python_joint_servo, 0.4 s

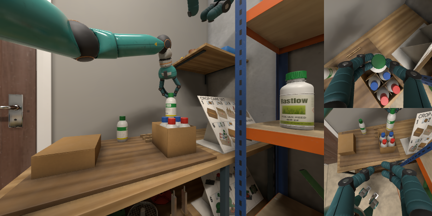R joints 124 44 -39 120 90 -100 154, 384 42 373, 47 42 -78, 66 -75 0, 15, tips 0 -16 145, 12 16 147, -12 16 147. L joints 116 53 -65 62 -107 82 -50, 741 218 274, 55 4 -83, 9 -100 2, 24, tips 0 23 145, 12 -18 147, -12 -19 146. Torso joints 415. Base. Head 23 0. Camera 184 35 198, 92 39 0, 39 -92 0
right.servo_j([2.173, 0.772, -0.689, 2.086, 1.563, -1.741, 2.691])
right.gripper.move(0.015)
right.move_thumb(0.000, -0.016, 0.145)
right.move_index(0.012, 0.016, 0.147)
right.move_middle(-0.012, 0.016, 0.147)
left.servo_j([2.031, 0.928, -1.126, 1.087, -1.870, 1.427, -0.867])
left.gripper.move(0.024)
left.move_thumb(0.000, 0.023, 0.145)
left.move_index(0.012, -0.018, 0.147)
left.move_middle(-0.012, -0.019, 0.146)
torso.move(0.415)
base.move(0.000, 0.000, 0.000)
head.move(0.397, 0.001)

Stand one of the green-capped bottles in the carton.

right.servo_j([2.172, 0.772, -0.689, 2.087, 1.563, -1.741, 2.692])
right.move_index(0.012, 0.015, 0.147)
right.move_middle(-0.012, 0.015, 0.147)
left.servo_j([2.002, 0.938, -1.121, 1.106, -1.864, 1.406, -0.855])
left.gripper.move(0.010)
left.move_thumb(0.000, 0.011, 0.141)
left.move_index(0.012, -0.008, 0.144)
left.move_middle(-0.012, -0.010, 0.144)
